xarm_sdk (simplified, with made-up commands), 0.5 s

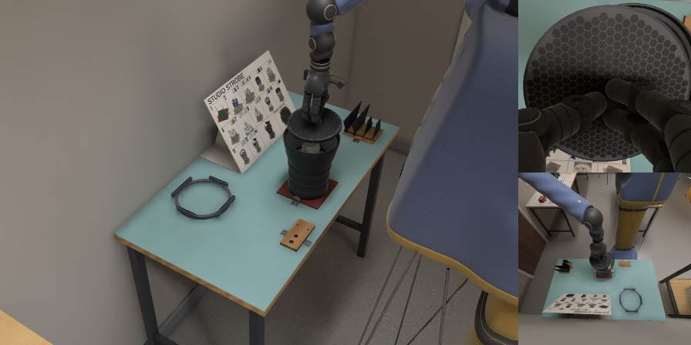R 580 -367 1048, 1 -1 -100, 0 100 -1, 0, tips 0 -10 176, 15 10 178, -15 10 178. Base. Camera -36 996 2070, 40 -65 -65, -85 -52 0
arm.set_servo_cartesian([579.7, -367.2, 1047.7, -179.7, 0.4, -179.9])
arm.set_gripper_position(0)
arm.move_thumb(0.0, -9.6, 175.8)
arm.move_index(15.2, 10.2, 177.8)
arm.move_middle(-15.2, 10.0, 177.7)
base.move(0.0, 0.0, 0.0)

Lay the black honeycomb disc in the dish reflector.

arm.set_servo_cartesian([575.0, -344.5, 1030.4, -180.2, 0.2, -180.0])
arm.set_gripper_position(3)
arm.move_thumb(0.0, -5.2, 173.9)
arm.move_index(15.2, 7.8, 176.6)
arm.move_middle(-15.2, 6.8, 176.6)
